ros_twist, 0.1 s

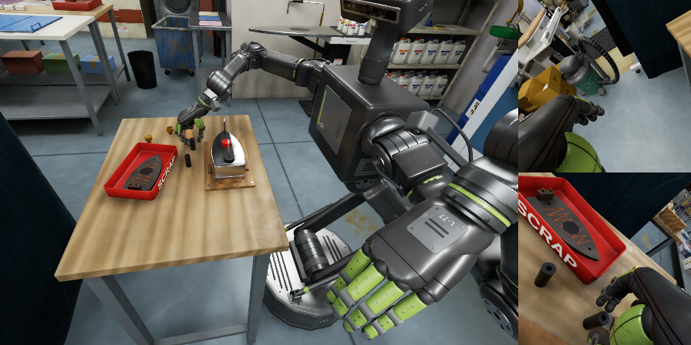R 510 -191 893, 0 0 -100, 100 -1 0, 32, tips 15 23 124, 23 70 126, 6 70 125, -10 40 66, -21 39 60. L 270 480 1099, 1 0 -100, -97 -26 -1, 96, tips 15 12 123, 21 -106 124, 4 -106 125, -13 -107 122, -28 -104 102. Base. Camera 462 596 1406, -20 -73 -65, -98 20 6

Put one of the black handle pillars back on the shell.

right_twist: {linear: {x: 0.000, y: 0.000, z: 0.000}, angular: {x: 0.00, y: 0.00, z: 0.00}}
right_gripper: {position: 0.024}
right_thumb: {thumb_x: -0.001, thumb_y: 0.066, thumb_z: -0.001}
right_index: {index_x: 0.000, index_y: -0.062, index_z: -0.001}
right_middle: {middle_x: 0.000, middle_y: -0.045, middle_z: -0.001}
right_ring: {ring_x: 0.000, ring_y: 0.000, ring_z: 0.000}
right_little: {little_x: 0.000, little_y: 0.000, little_z: 0.000}
left_twist: {linear: {x: 0.000, y: 0.000, z: 0.000}, angular: {x: 0.00, y: 0.00, z: 0.00}}
left_gripper: {position: 0.096}
left_thumb: {thumb_x: 0.000, thumb_y: 0.000, thumb_z: 0.000}
left_index: {index_x: 0.000, index_y: 0.000, index_z: 0.000}
left_middle: {middle_x: 0.000, middle_y: 0.000, middle_z: 0.000}
left_ring: {ring_x: 0.000, ring_y: 0.000, ring_z: 0.000}
left_little: {little_x: 0.000, little_y: 0.000, little_z: 0.000}
cmd_vel: {linear: {x: 0.000, y: 0.000}, angular: {z: 0.00}}
